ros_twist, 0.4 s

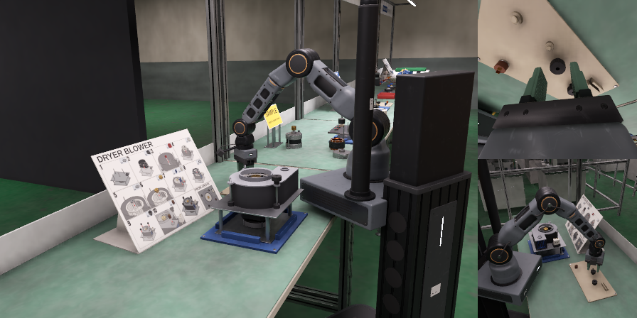R 480 222 57, 0 0 -100, 100 -9 0, 42. Base. Camera -864 1072 550, 82 -50 -26, -53 -85 -3

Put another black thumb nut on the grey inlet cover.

twist: {linear: {x: -0.001, y: 0.000, z: -0.051}, angular: {x: 0.01, y: -0.02, z: -0.02}}
gripper: {position: 0.042}
cmd_vel: {linear: {x: 0.000, y: 0.000}, angular: {z: 0.000}}
